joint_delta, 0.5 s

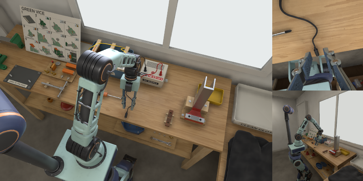R joints 9 26 1 114 -7 65 -10, 339 -78 61, -45 -4 -89, 10 -99 0, 34. Torso joints 379. Base. Camera -104 -283 1091, 46 16 -87, 31 -95 -1

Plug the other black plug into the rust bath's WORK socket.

R495513499546497458510500 B500500500
